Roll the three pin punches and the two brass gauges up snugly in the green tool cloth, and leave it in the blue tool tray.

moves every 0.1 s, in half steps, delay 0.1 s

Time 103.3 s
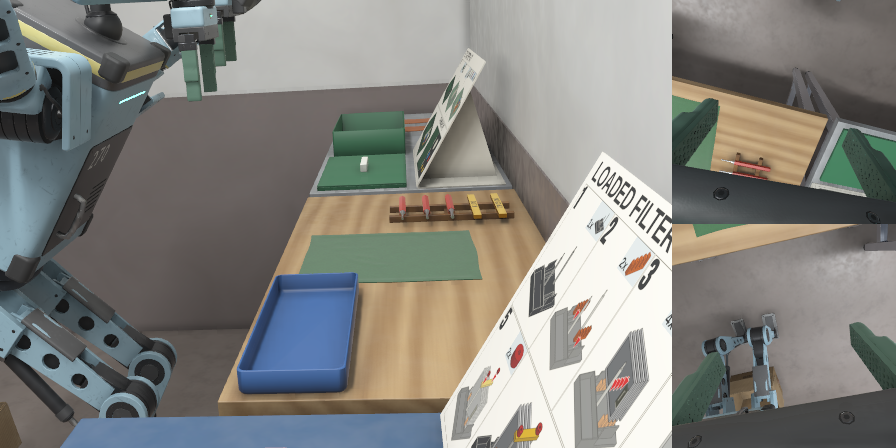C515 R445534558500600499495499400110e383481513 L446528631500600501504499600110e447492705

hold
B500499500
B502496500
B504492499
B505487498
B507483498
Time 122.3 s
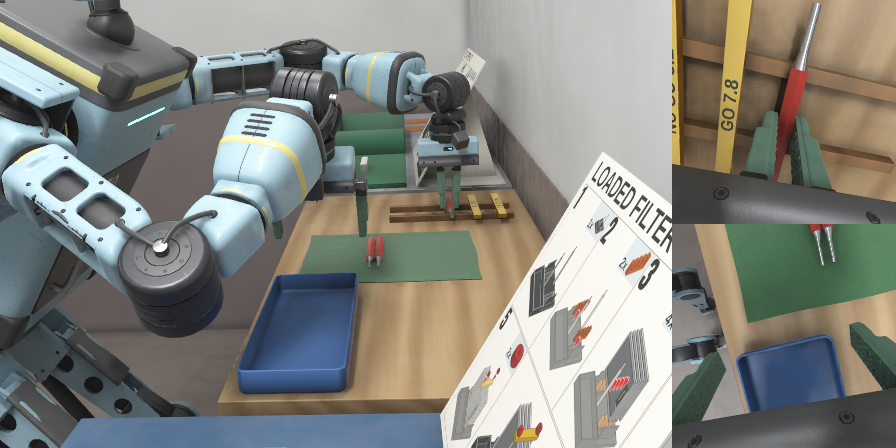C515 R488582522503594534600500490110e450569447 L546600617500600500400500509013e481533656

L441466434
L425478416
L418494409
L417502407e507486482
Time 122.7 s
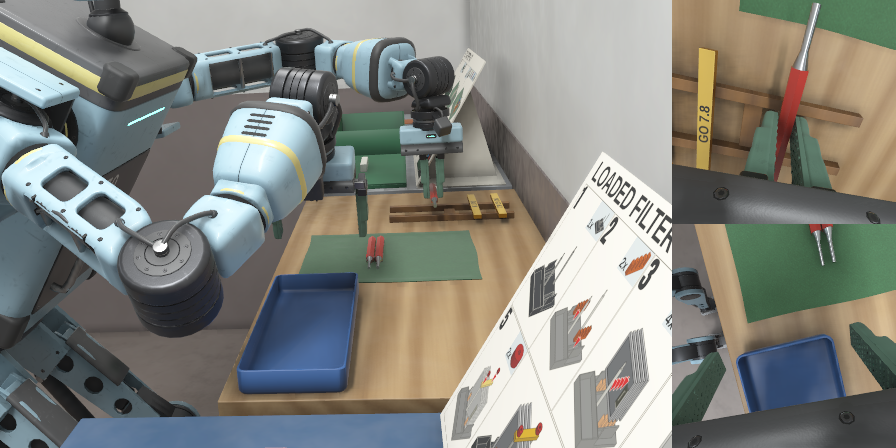C515 R487582522503594534600500490110e450569447 L535593605501600501400501509013e480528658

L417502407
L415500406
L414500407
L417502407498502501500
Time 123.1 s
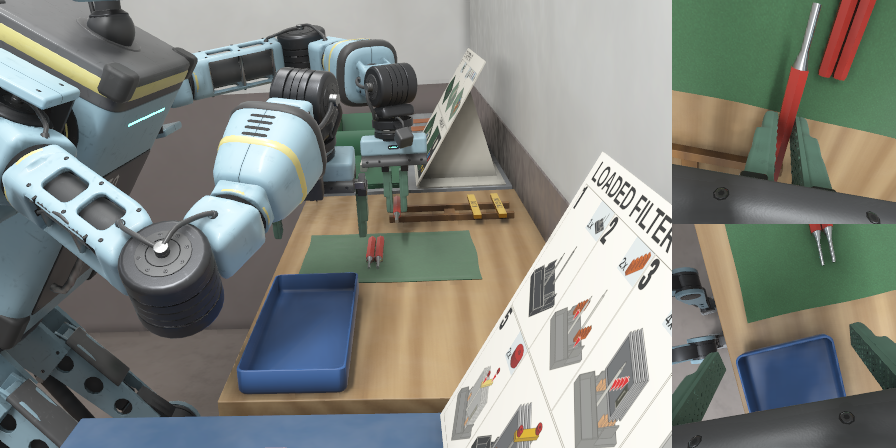C515 R487582522503594534600500490110e450569447 L517593585500600501400500509013e482526652

L420508412e518494444
L438530434e515506449
L463550460e511520464
L484546482
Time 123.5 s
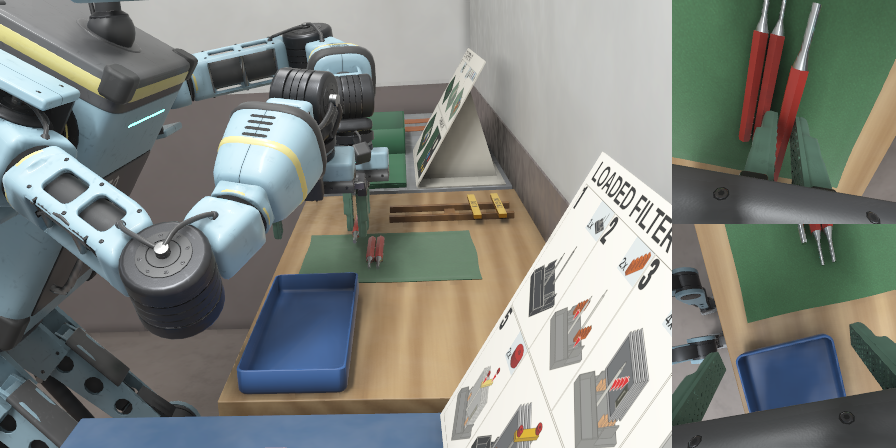C515 R487582522503594534599500490110e451570447 L500596567501600501400500510013e485526641

L496532495
L500516500
hold
hold
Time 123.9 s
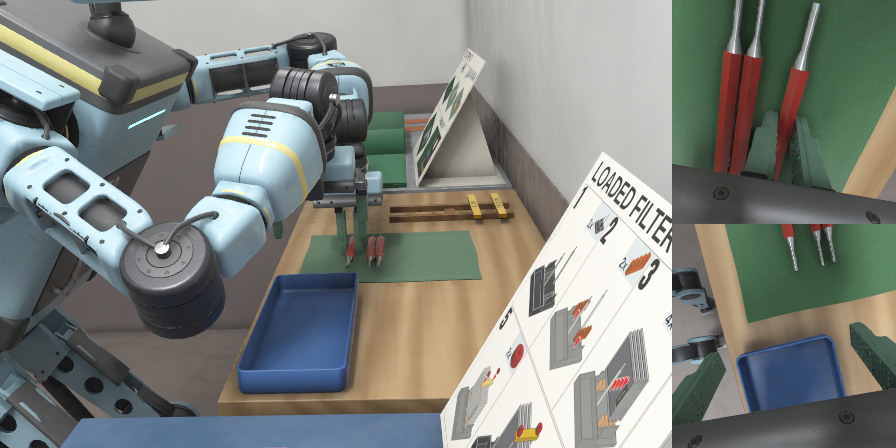C515 R487582522503594534600500490110e451570447 L498604564500600500400500510013e486530638

L501500502
hold
hold
L501500502
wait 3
L500500500500500500510
L500500500500500500505
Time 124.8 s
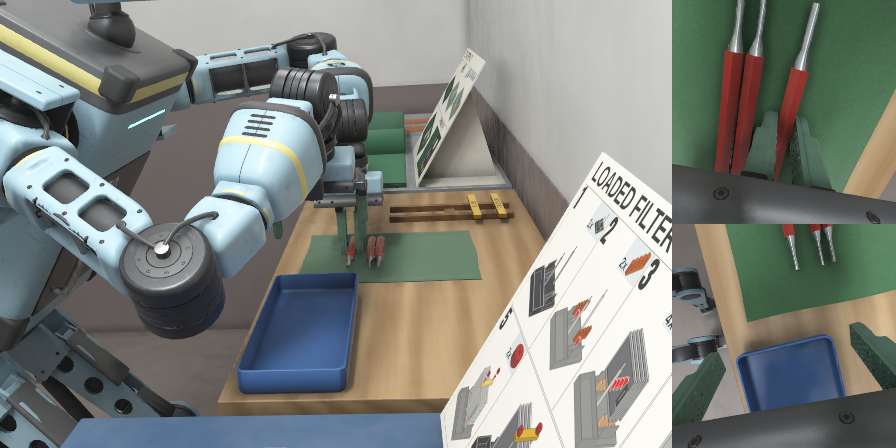C515 R487582522503594534600500490110e451570447 L498604564500600500400500510013e486530638

hold
hold
hold
hold
L500490500
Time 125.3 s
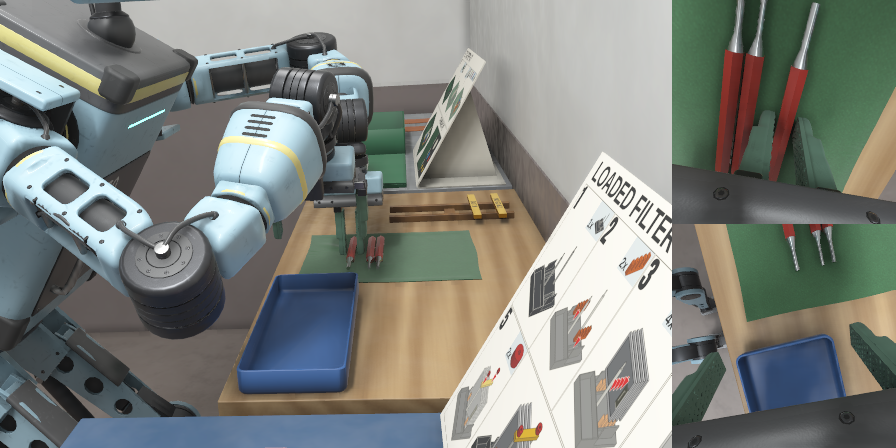C515 R487582522503594534600500490110e451570447 L498604565500600500400500510018e486530638

L500472500
L516458511500500500507
L542450533
L569456553500500500510
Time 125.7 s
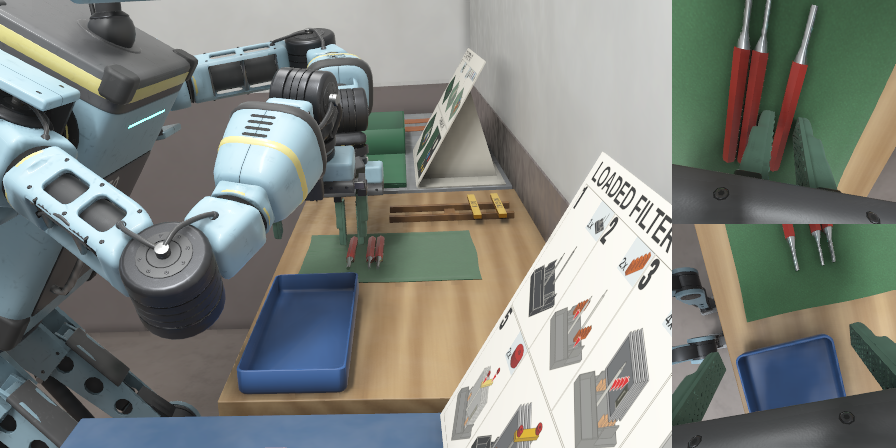C515 R487582522503594534600500490110e451570447 L500598565500600500400500510025e486527640

L588476565
L596490573500498500510
L599494576
L599494576502500499509e495502514
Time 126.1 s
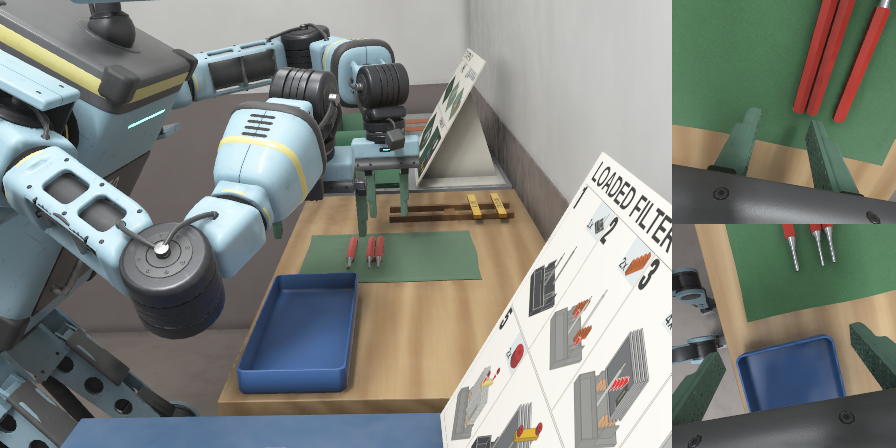C515 R487582522503594534600500490110e451570447 L518592579500600500400500509045e484526648

L597494575e502504499
L599494573502500499510e504508489
L597496575e507512480
L590496568502500499509e511510467
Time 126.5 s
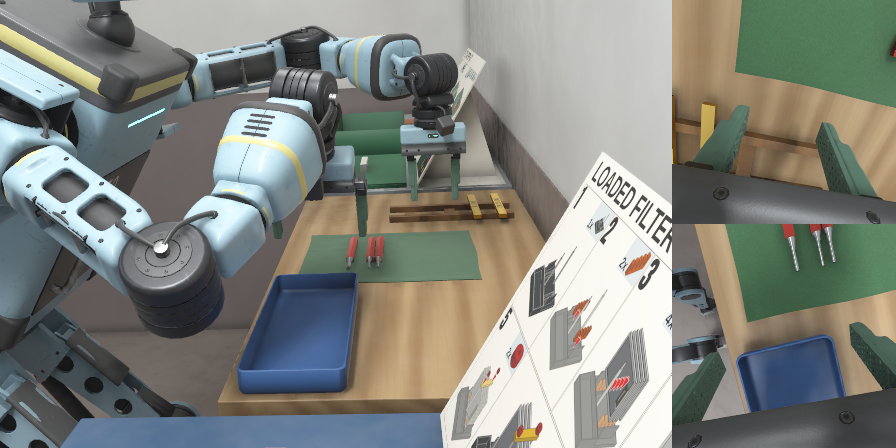C515 R487582522503594534599500490110e450569447 L539590596500600500400500509064e484528648

L576494556
L567496550500500497503
L557496540
L543498531
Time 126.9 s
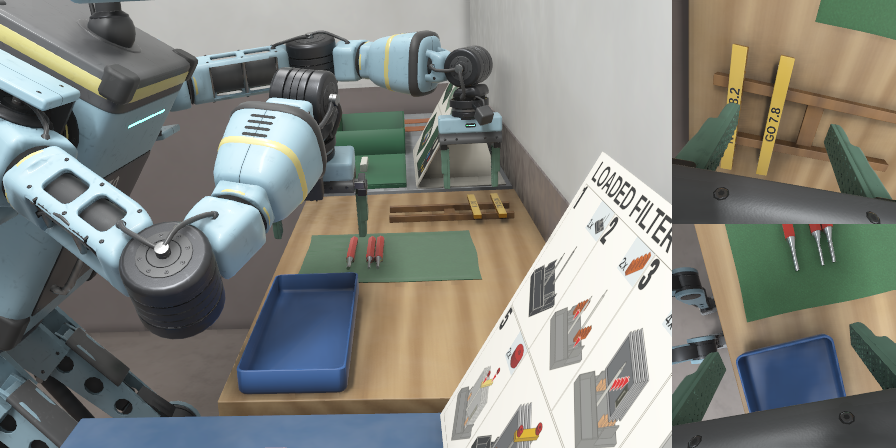C515 R487582522503594534599500490110e451569447 L557589609500600500400500509076e486531640

L526500518
L512500506
hold
hold
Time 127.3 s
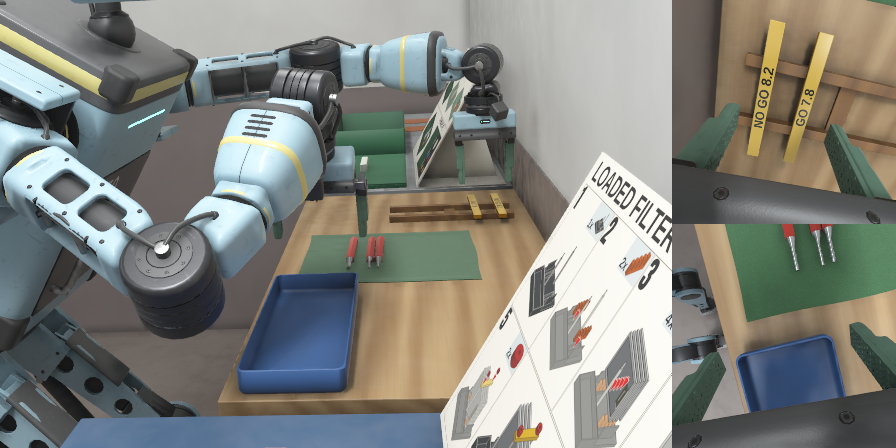C515 R487582522503594534600500490110e451569447 L563589614500600500400500509076e488533631

hold
hold
hold
L499500498
hold
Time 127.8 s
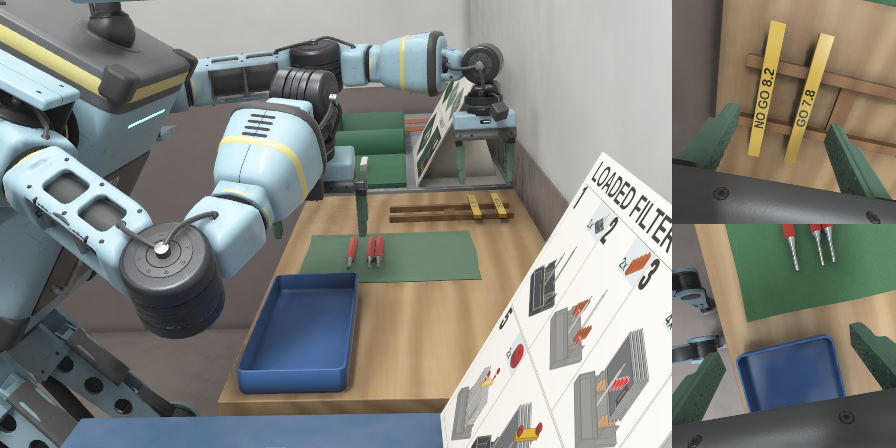C515 R487582522503594534600500490110e451569447 L563589614500600500400500509076e488533631

hold
hold
L502512499
L502526499
L500542500
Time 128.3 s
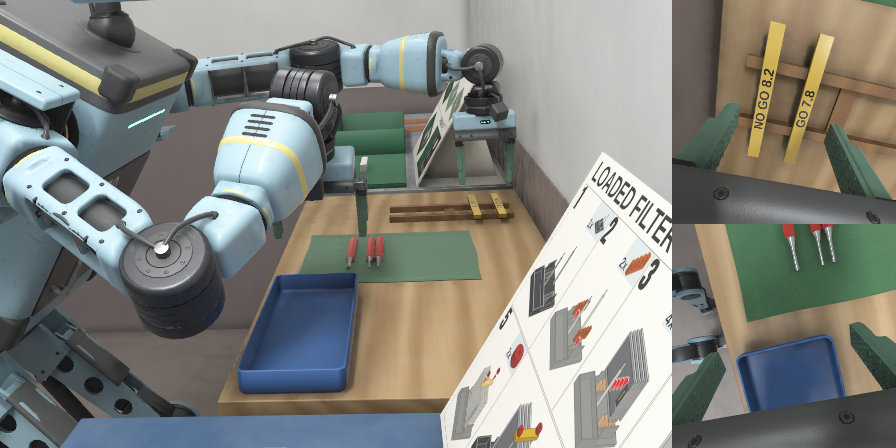C515 R487582522503594534600500490110e451569447 L563590614501600500400501509076e488533631

L501546502
L501542502
L500530500
L500518500
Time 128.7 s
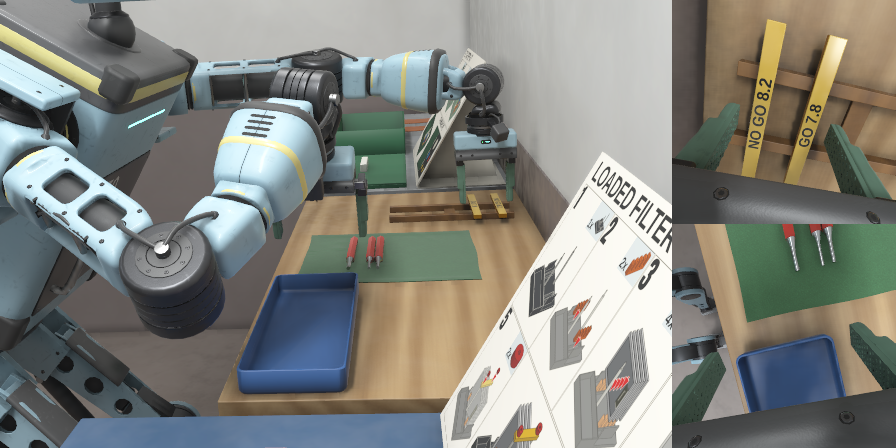C515 R487582522503594534600500490110e451569447 L563599614500600500400500509076e488538630

hold
hold
L500498500500500500460
L500498500500500500460
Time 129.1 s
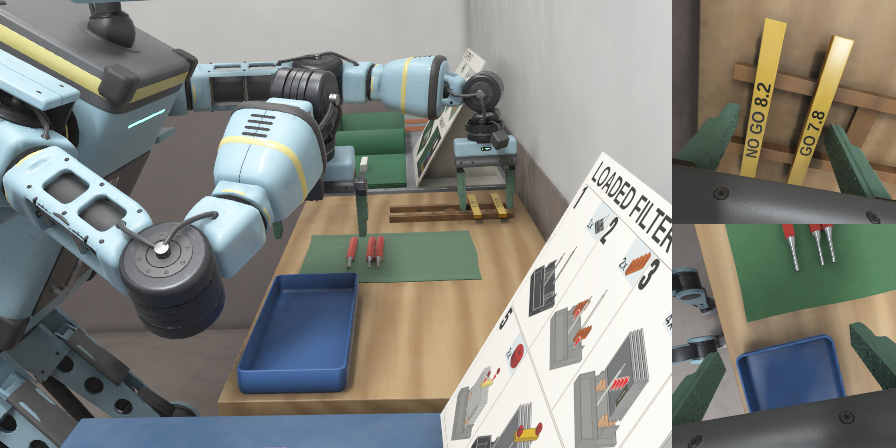C515 R487582522503594534600500490110e451569447 L563601614500600500400500509076e488539630

L500500500500500500460
L500500500500500500460
L500500500500500500460
hold
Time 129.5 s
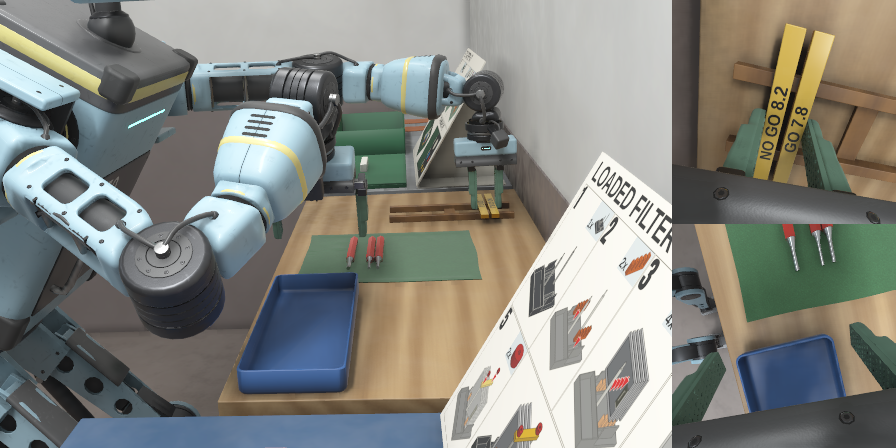C515 R487582522503594534600500490110e451569447 L563601614500600500400500509028e488539630

hold
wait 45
L499484498
L496468495
L481462481
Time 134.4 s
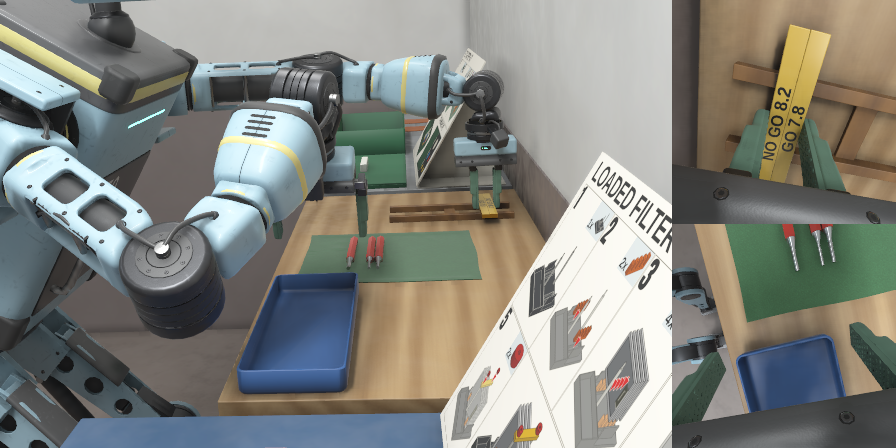C515 R488582522503594534600500490110e451569447 L563600613500600500400500509028e488539630

L464466465
L450470452
L434482437
L421494424
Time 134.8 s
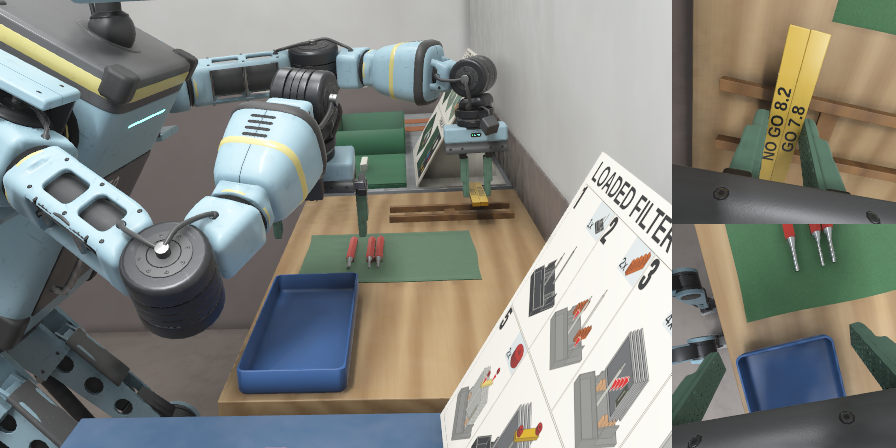C515 R487582522503594534600500490110e451569447 L556593607501600500400501509028e486532640

L418498419
L418498419e496480505
L417496417
L415496419500502503500
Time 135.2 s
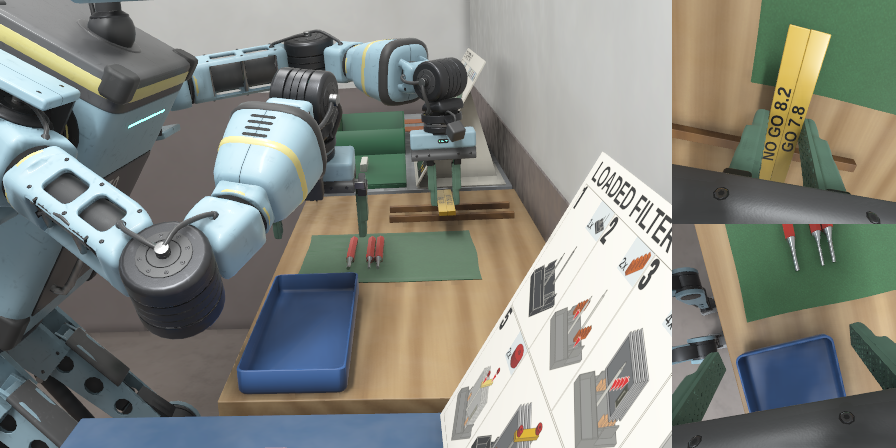C515 R487582522503594534600500490110e450569447 L539592590501600500400501509028e485529645

L415498419
L418498419
L418498419
L425506426
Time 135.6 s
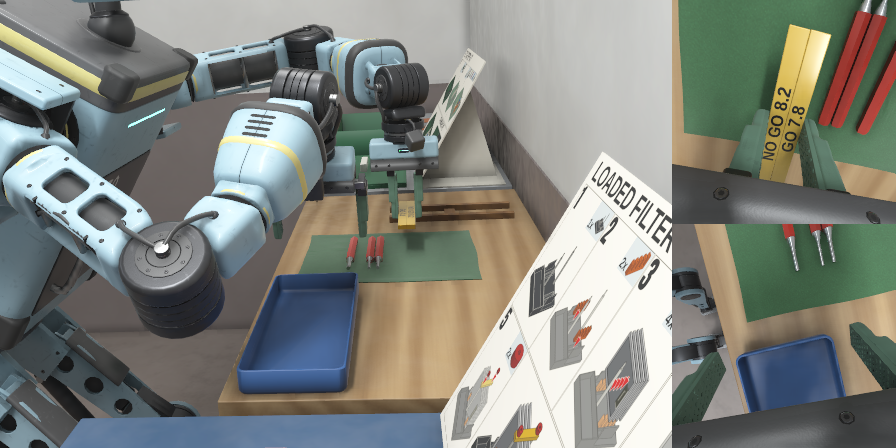C515 R487582522503594534600500490110e450569447 L520592572500600501400500510028e486526640

L446526448
L470542473e505512479
L489538488
L499522498
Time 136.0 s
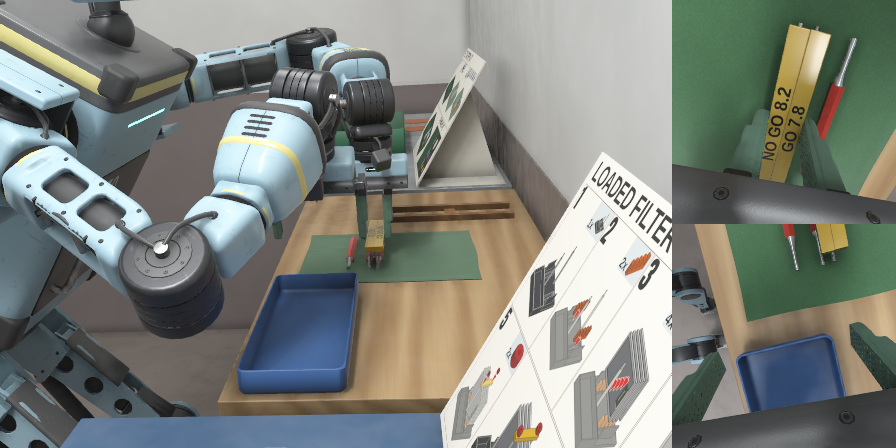C515 R487582522503594534600500490110e450569447 L508597560500600501400500510028e487528633

L500510500
hold
hold
L501498502500500500510
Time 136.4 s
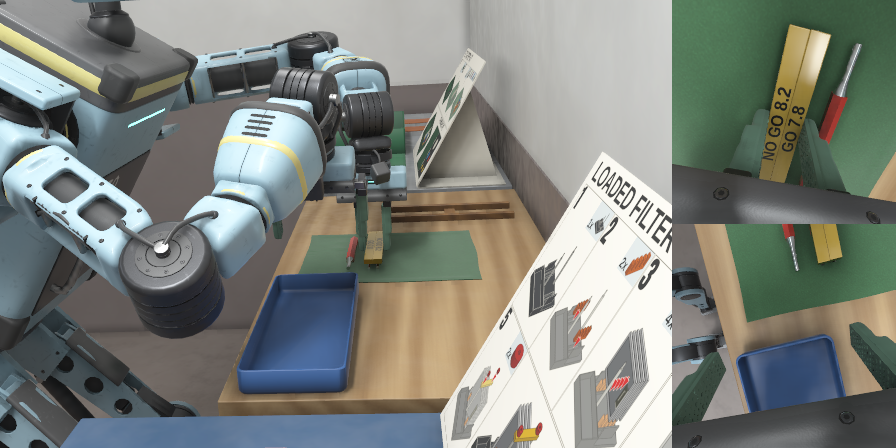C515 R487582522503594534600500490110e450569447 L508601560500600500400500510028e487529632

L501498502500500500509
L500498500
hold
R500500500500500500483
